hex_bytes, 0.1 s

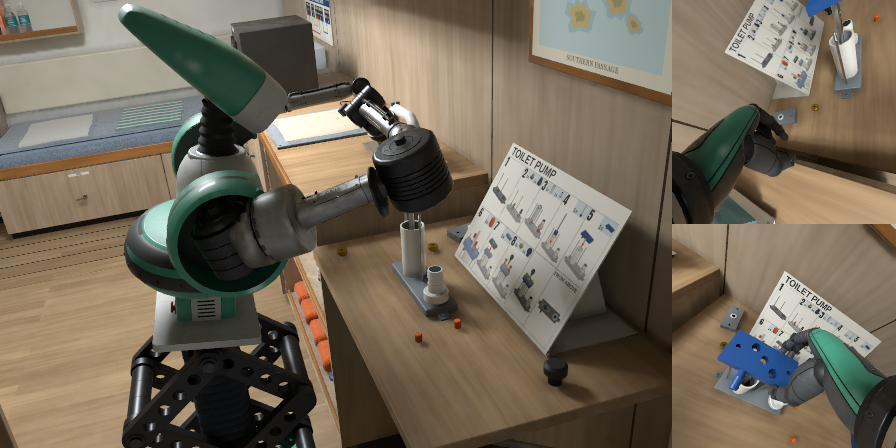R 117 499 1232, -2 99 13, 97 -1 24, 50, tips 16 15 124, 24 80 125, 7 80 125, -10 43 55, -22 42 51. L 100 577 1540, -1 100 -1, -79 0 62, 11, tips 15 -28 124, 15 -66 126, 6 -44 74, -10 -40 66, -22 -39 60. Base. Camera 1550, -4 42 91, 100 10 0

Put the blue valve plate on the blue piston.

7FD806828800800800A14800800800800800800800800800800800800800800800800800800800800800E09800800800800800800800800800800800800800800800800800800
